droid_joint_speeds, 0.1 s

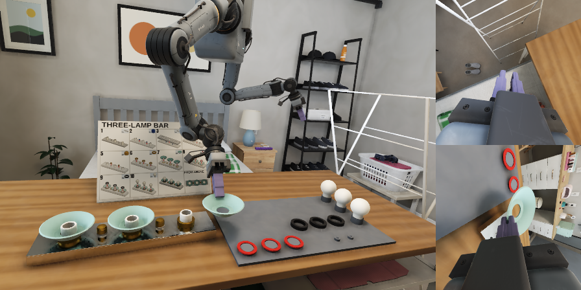R joints -24 63 -64 104 65 -61 0, 151 -516 108, 32 -64 -70, 31 -63 71, 4. L joints -14 9 2 124 -5 -82 4, 438 301 271, 48 13 -87, -4 -98 -17, 14. Torso joints 779. Base. Camera 292 -1194 446, -22 94 -26, 97 24 8

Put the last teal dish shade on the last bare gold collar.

[-0.36, -0.04, 0.08, 0.01, 0.31, -0.30, 0.42, 1.00, 0.01, 0.00, -0.01, -0.01, 0.00, 0.00, 0.01, 0.85, 0.001, 0.000, 0.000, 0.00]
